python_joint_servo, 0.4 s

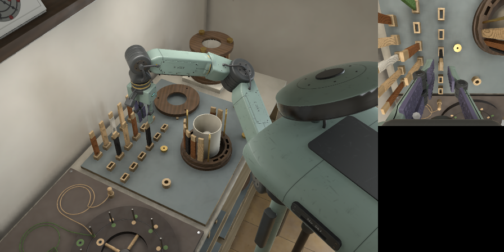R joints 26 111 -68 92 -67 110 -41, 660 195 1048, 0 -1 -100, -90 -43 0, 24. Torso joints 601. Base. Camera -141 603 1916, 56 -42 -72, -60 -80 0
arm.servo_j([0.457, 1.938, -1.190, 1.610, -1.165, 1.916, -0.723])
arm.gripper.move(0.024)
torso.move(0.601)
base.move(0.000, 0.000, 0.000)

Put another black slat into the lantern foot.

arm.servo_j([0.467, 1.924, -1.196, 1.634, -1.174, 1.902, -0.715])
